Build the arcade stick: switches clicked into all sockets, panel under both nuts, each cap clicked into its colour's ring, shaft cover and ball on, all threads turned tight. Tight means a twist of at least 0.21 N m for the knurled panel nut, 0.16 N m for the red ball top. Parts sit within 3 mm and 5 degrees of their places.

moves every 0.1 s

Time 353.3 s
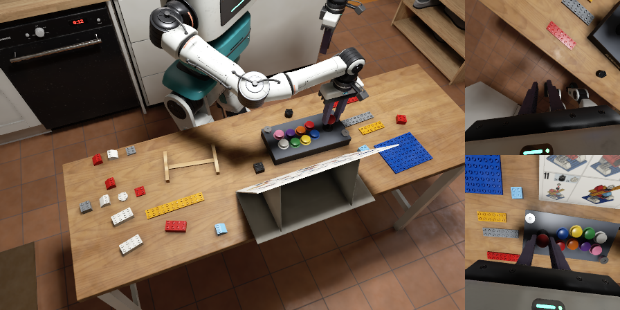C557 R583743445500600500402500479033e512681422 L586728521500600500458500409024e586657596

R501501499500552499500e499509503
R501501499500553500500
R501501499500553500500
R501501500500549499500
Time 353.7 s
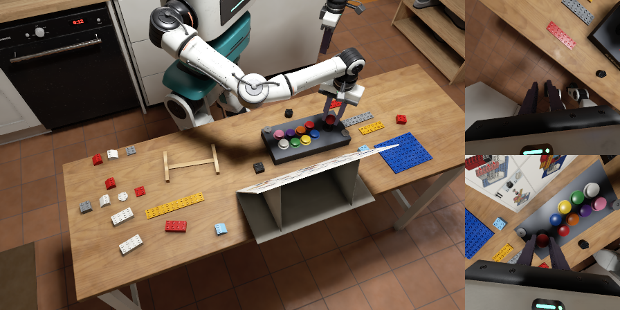C557 R583743445500600500417500556033e512684424 L586728521500600500458500409024e586657596

R500501500500530500500
R500501500500510500500
hold
hold
R500501500500500500510
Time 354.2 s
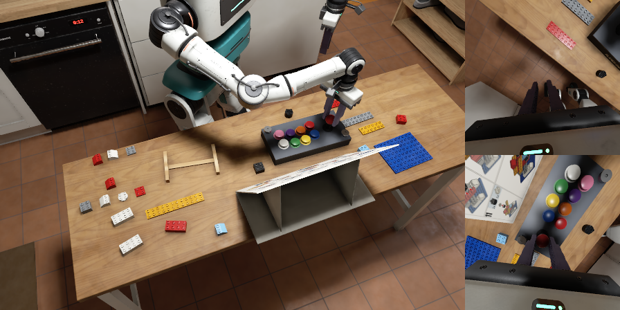C557 R583743445500600500435500576033e511685424 L586728521500600500458500409024e586657596

R500501500500500500508
hold
hold
R500500499500496500500
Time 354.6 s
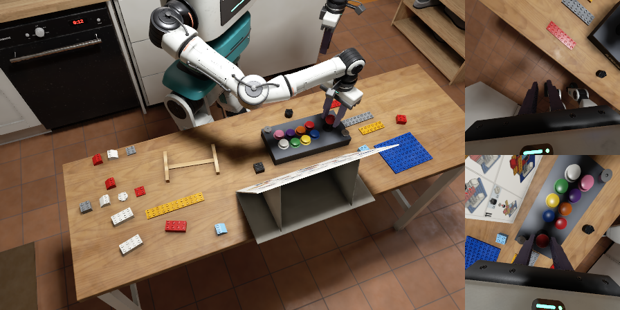C557 R583743445500600500434500575041e511685424 L586728521500600500458500409024e586657596

R500499499500477500500
R500499500500456500500
R500500500500447500500
R501500500500446499500
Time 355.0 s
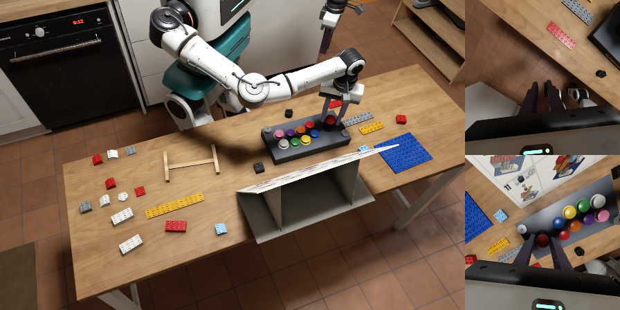C557 R583743445500600500402500520041e512683423 L586728521500600500458500409024e586657596

R500499500500446500500
R500499500500446500500
R501500500500446500500
R500500500500445500500
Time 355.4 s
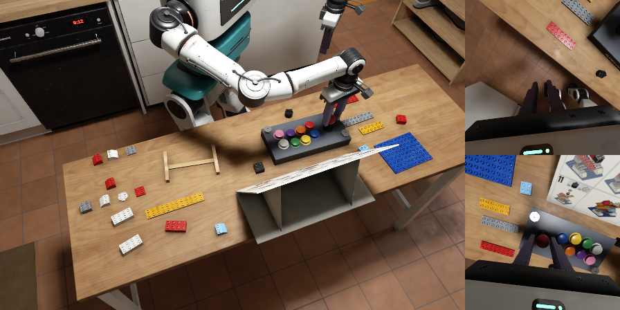C557 R583743445500600500419500441041e512680422 L586728521500600500458500409024e586657596

R500500500500445500500
R500500500500446500500
R500500500500446500500
R500500500501446500500e500499499
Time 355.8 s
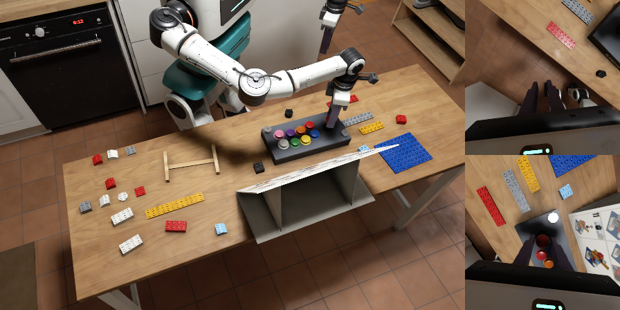C557 R583743445500600500490500400041e512677421 L586728521500600500458500409024e586657596

R500499500501446500500
R500500500500446500500
R500499500500446500500
R500500500500446500500
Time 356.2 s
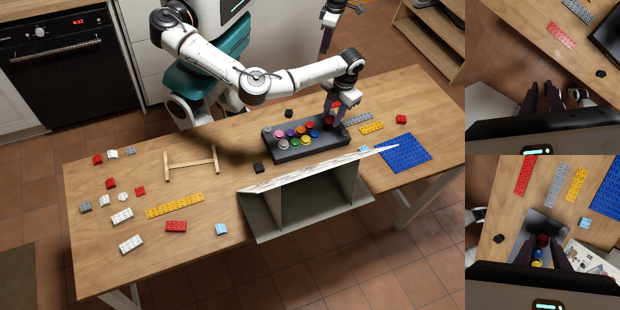C557 R583742445500600500567500426041e512676421 L586728521500600500458500409024e586657596

R500500500500446500500
R500500500500445500500
R500500500500445500500
R500500500500446500500
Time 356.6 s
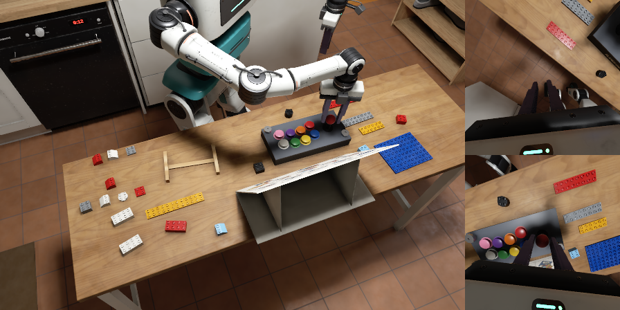C557 R583743445500600500600500500041e512674420 L586728521500600500458500409024e586657596

R500500500500446500500
R500500500500446500500
R500500500500446500500
R500499500500446500500
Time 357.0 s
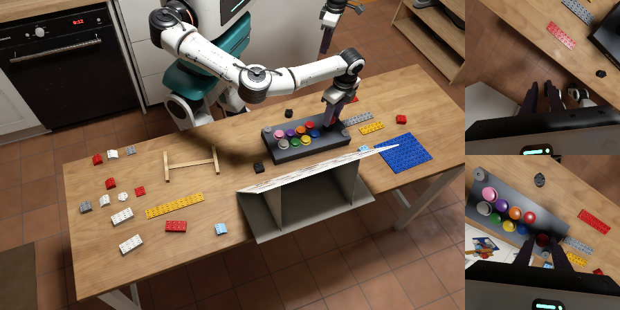C557 R583742445501600500567500574041e512672420 L586728521500600500458500409024e586657596

R500499500500446500500
R500500500500449501500
R500501500500469500500
R500500500500490500500
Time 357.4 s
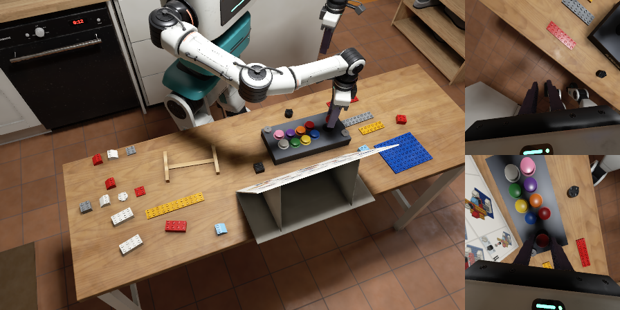C557 R583742445500600500515499599041e512671420 L586728521500600500458500409024e586657596

hold
R500500500500500500460
R500500501
hold
hold
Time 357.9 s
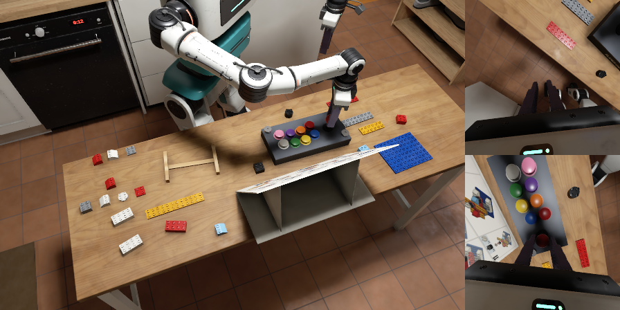C557 R583742445500600500514500599033e512671420 L586728521500600500458500409024e586657596

hold
hold
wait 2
R500500500500523500500
R500500500500546500500e500506501
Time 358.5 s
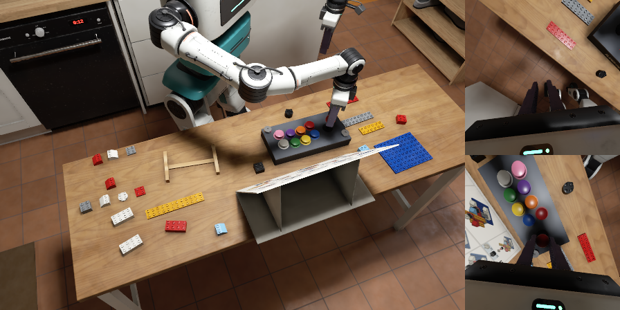C557 R583742445500600500538500592033e512671420 L586728521500600500458500409024e586657596

R500500500500554500500
R500500500500554500500
R500500500500554500500
R500500500500555500500
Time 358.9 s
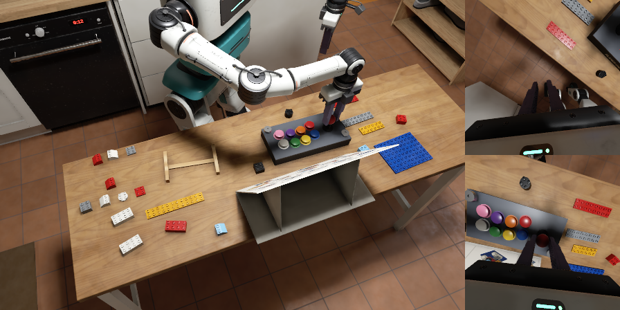C557 R583742445500600500594500534033e512673420 L586728521500600500458500409024e586657596

R500500500500555500500
R501500500500554500500
R501500501500554500500
R501500500500555500500
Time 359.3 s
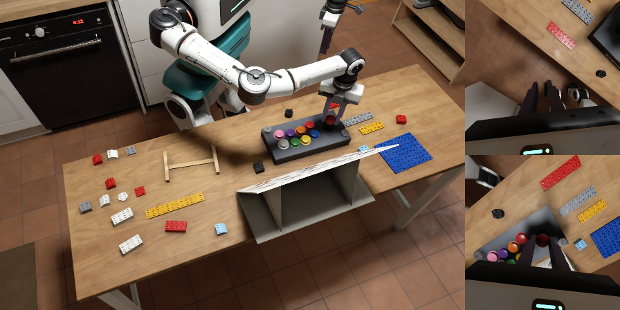C557 R583743445500600500588500453033e512674420 L586728521500600500458500409024e586657596

R501500500500554500500
R501500500500554500500
R501500500501555500500
R501499500501555500500
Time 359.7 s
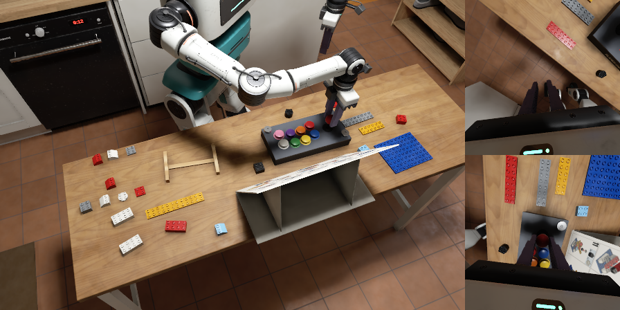C557 R583743445500600500525500403033e512676421 L586728521500600500458500409024e586657596

R501499500500555500500e499507502
R500500500500556500500
R500500500500556500500
R500500500500555500500
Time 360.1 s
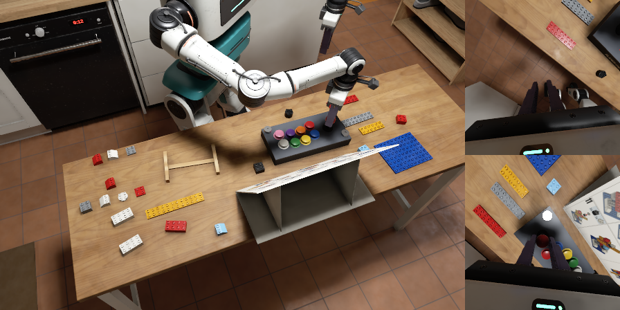C557 R583742445500600500445500416033e512678421 L586728521500600500458500409024e586657596

R500500500500555500500
R500500501500556500500
R500500501500556500500
R500500501500555500500
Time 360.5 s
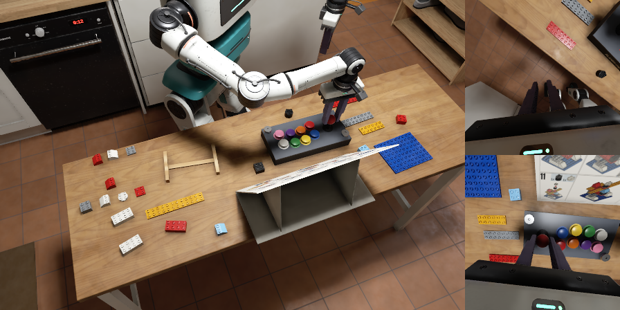C557 R583742445500600500401500484034e512680422 L586728521500600500458500409024e586657596

R501500500500555500500
R500500500500555500500
R501500500500556499500e499510504
R500500500500552500500
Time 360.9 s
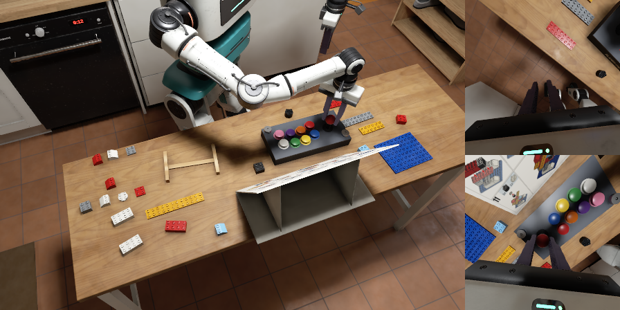C557 R583742445501600500421500562034e511684423 L586728521500600500458500409024e586657596

R500500500500532500500
R500501500500512500500
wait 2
R500501499500501500510
R500501499500501500508
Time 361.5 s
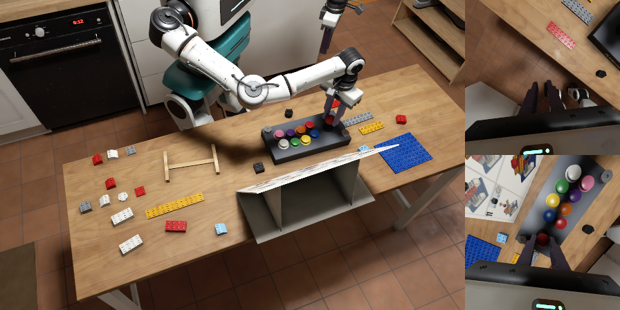C557 R583742445501600500434500575033e511685424 L586728521500600500458500409024e586657596

hold
hold
hold
hold
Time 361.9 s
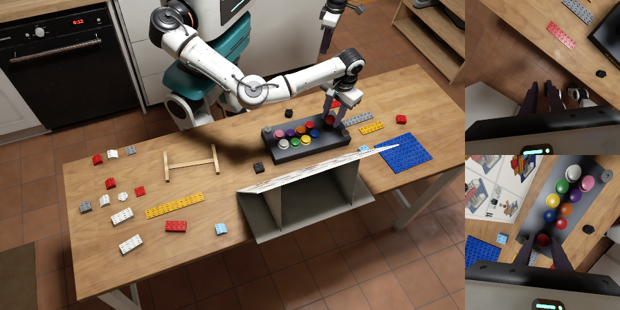C557 R583743445500600500435500576041e511685424 L586728521500600500458500409024e587657596

R499491500500499500500
R498475499500496500500
R493462494500492500529
R485455488500489501500
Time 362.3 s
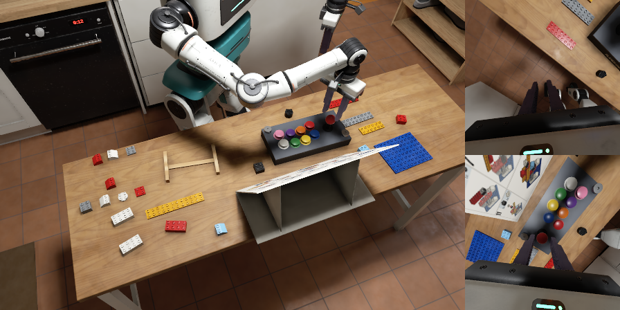C557 R581730443500600500429500570041e511681421 L586728521500600500458500409024e586657596

R474458479500487501500e484475470
R464467471500486500500e470469457
R457476465500486500500e460466454
R454479463500486501500e455465459
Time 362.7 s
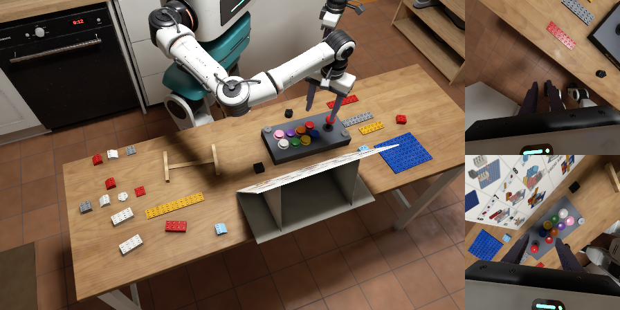C557 R565717430501600499415502553070e499668404 L586728521500600500458500409024e586657596

R455480464501486502500e455471467
R458482466501486501500e456475475
R464485471501488501500e461485481
R473489479500491501500e474493489
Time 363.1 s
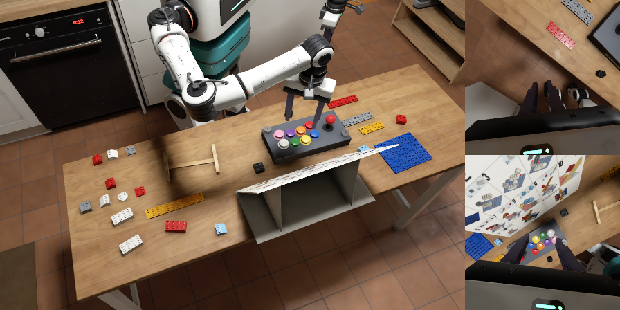C557 R548709416501600500407501536070e479658392 L586728521500600500458500409024e586657596

R484494488500495501500e484497494
R494497495500498501500
hold
hold
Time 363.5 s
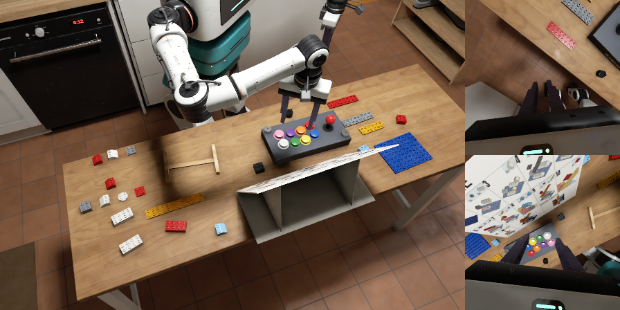C557 R545708414500600500406500533070e475657391 L586728521500600500458500409024e586657596

hold
hold
hold
hold
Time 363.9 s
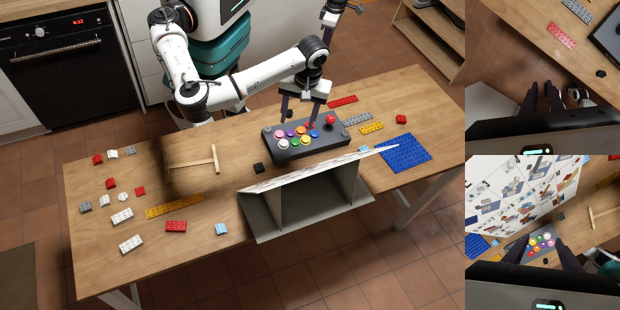C557 R545708414500600500406500533070e475657391 L586728521500600500458500409024e587657596

hold
hold
hold
hold
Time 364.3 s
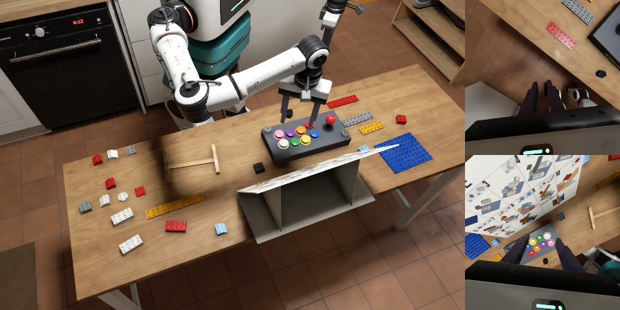C557 R545708414500600500406500533070e475657391 L586728521500600500458500409024e587657596

done
